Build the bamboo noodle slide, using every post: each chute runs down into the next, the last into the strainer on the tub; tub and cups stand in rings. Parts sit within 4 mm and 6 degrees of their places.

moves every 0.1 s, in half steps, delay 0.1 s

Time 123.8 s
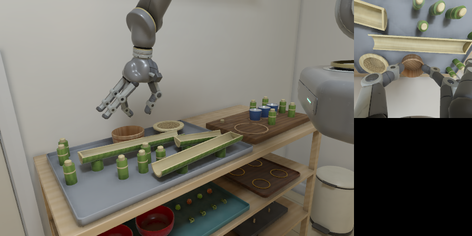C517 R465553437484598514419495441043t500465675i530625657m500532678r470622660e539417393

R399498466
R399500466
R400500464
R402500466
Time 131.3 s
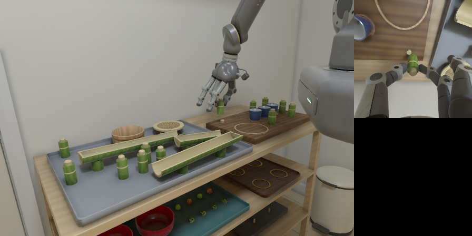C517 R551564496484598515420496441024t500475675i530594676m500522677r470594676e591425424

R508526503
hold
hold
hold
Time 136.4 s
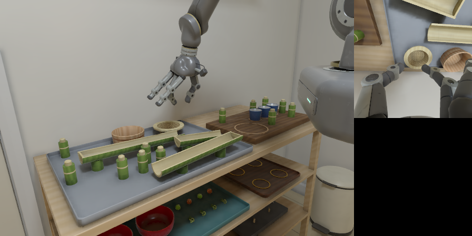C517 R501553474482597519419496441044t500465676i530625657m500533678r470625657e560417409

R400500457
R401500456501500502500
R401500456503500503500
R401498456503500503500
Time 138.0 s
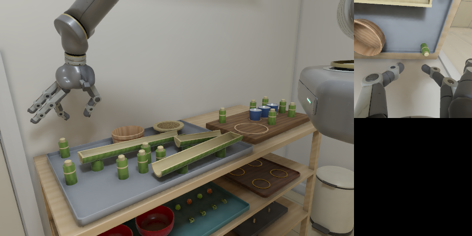C517 R412554435477594523419495441044t500465676i530625657m500533678r470625657e509447386

R457554481503498503500
R482552494
R497530500
R500510500
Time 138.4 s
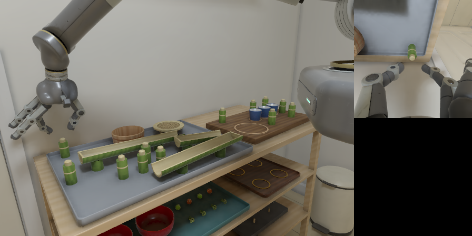C517 R404565432476594524419495441044t500465676i530625657m500533678r470625657e504456385

hold
hold
hold
hold
R501516502
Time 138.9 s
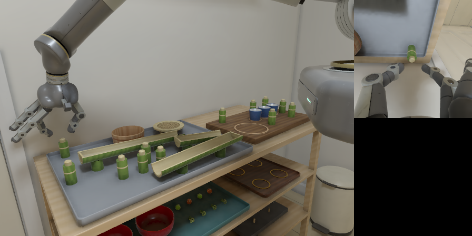C517 R404565432475594524420494441044t500465676i530625657m500533678r470625657e505456385

R501532502
R501540502
R500538500
R500536500
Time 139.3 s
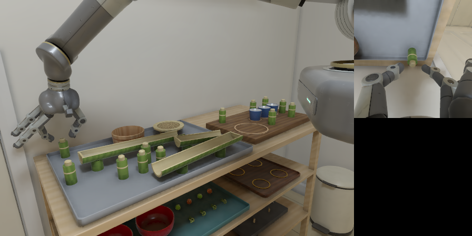C517 R404571432476594524420495441044t500465676i530625657m500533678r470625657e503460386

R500528500
R501516502
R500504500
hold
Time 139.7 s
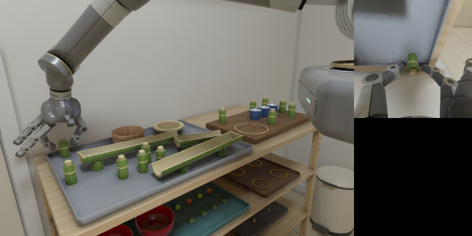C517 R404577432476594524420494441044t500465676i530625657m500533678r470625657e502464386

Rt500504500m500497500
Rt500512500m500489500
Rm500489500
Rt500502500i500499501m500498500
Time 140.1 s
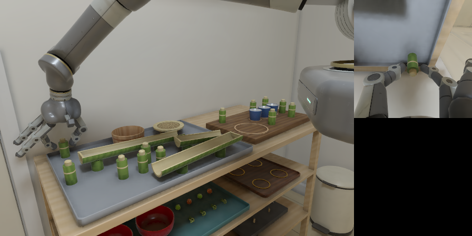C517 R404577432475594524420494441031t500472676i530625657m500526678r470625657e502464386

Rt500505499i500496504m500492498r500496503
Rt500509497i500493506m500486495r500493506
Rt500511496i500493506m500483494r500493506
Ri500492506m500485495r500492506
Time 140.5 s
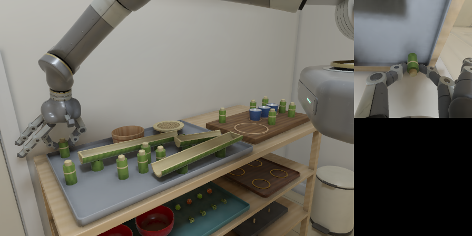C517 R404577432475594524420494441024t500475675i530619662m500523677r470619662e502464386

Rt500511497i500492506m500484495r500492506
Rt500511497i500492506r500492506
Ri500492505r500492505
R500494500i500493505r500492505
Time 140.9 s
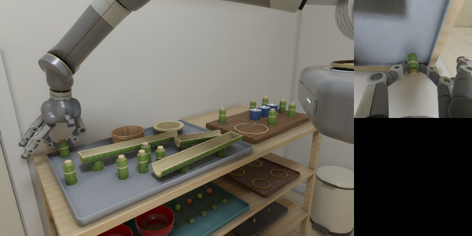C517 R404577432475594524420494441024t500475675i530609669m500523677r470609669e502464386

R500470500i500495503r500493504
R503440500i500496502r500492504
R510412505i500499500
R520402511i500498501r500495503
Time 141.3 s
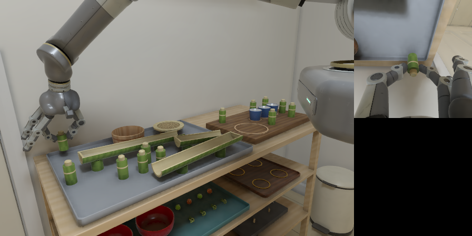C517 R405565432475594525420494441024t500475675i530603673m500523677r470600674e505455386

R541408523i500496502r500495502
R563426533
R580450544
R590474549i500497501
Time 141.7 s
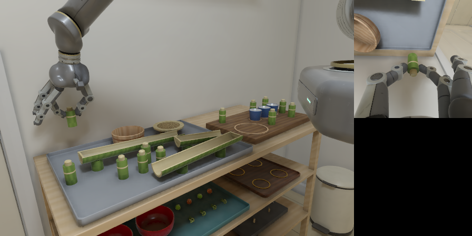C517 R415550438475594525420494440024t500475675i530600674m500523677r470595676e512442387

R595492552
R597498551i500497501
R597500551i500497501
R595500552
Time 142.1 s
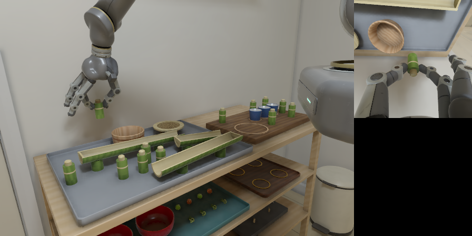C517 R439548451475594525420494440024t500475675i530596676m500523677r470595676e528427394

R594500551
R594500551
R597500551
R597500551
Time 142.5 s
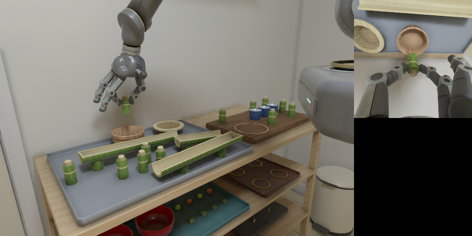C517 R460548462475594525420494440024t500475675i530595676m500523677r470595676e540421400

R594500551
R594500551
R594498551
R597500551
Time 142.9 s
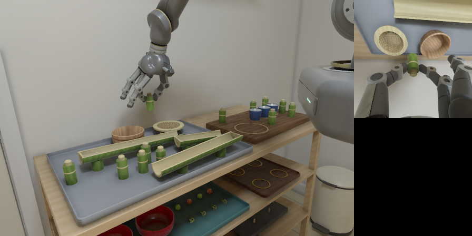C517 R481548473475594525420494441024t500475675i530595676m500523677r470595676e554418406

R596500549
R594500551
R595500552
R595500552498502501500
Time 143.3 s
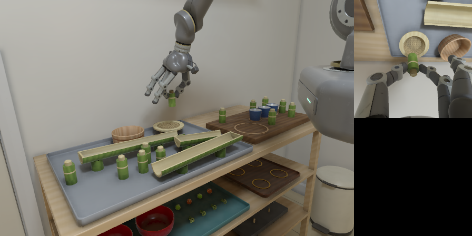C517 R503548485475594525420494441024t500475675i530595676m500523677r470595676e568417412

R594500551
R596500549500500500500
R596500549
R594500551
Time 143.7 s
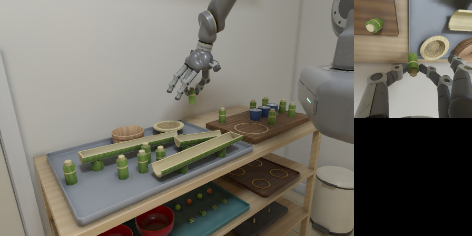C517 R524548496475594525420494441024t500475675i530595676m500523677r470595676e582418417

R595500552
R597500551
R596500549
R594500551
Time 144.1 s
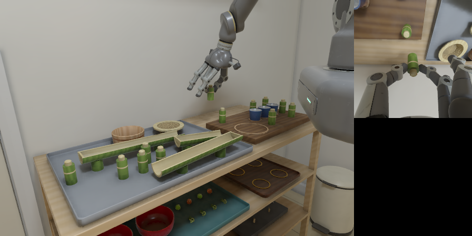C517 R542548506475594524420494441024t500475675i530595676m500523677r470595676e593420420

R594500551
R594500551
R594500551
R594500551
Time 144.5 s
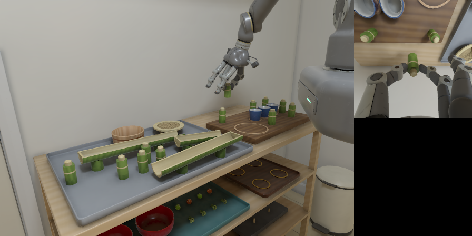C517 R566548519475594524420494441024t500475675i530595676m500523677r470595676e608427424

R597500551
R597500551
R594500551
R594500551
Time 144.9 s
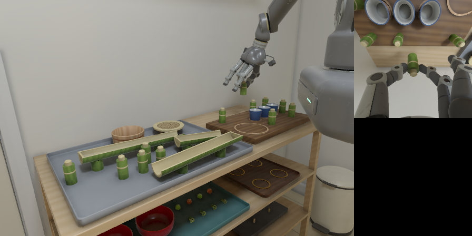C517 R588548530475594524420493441024t500475675i530595676m500523677r470595676e618436427

R594500551
R593504549
R585508546
R575514541503502500500
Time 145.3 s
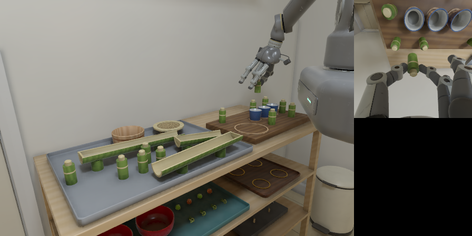C517 R608549541475594524420493441024t500475675i530595676m500523677r470595676e624448432

R556524528
R536528517
R513518509
R503506503500500500500
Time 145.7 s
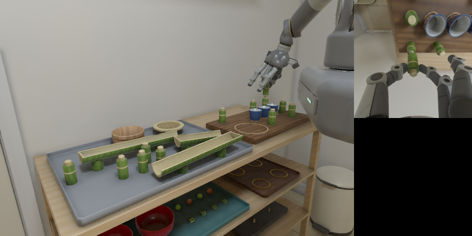C517 R617554546474593525419493441024t500475675i530595676m500523678r470595676e626457435

hold
hold
hold
R500502500
R500506500
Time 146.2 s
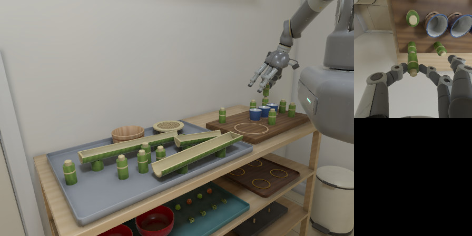C517 R617554546474593525419493441024t500475675i530595676m500523678r470595676e626457435

R498510501
R498510501
R500508500
R502506499
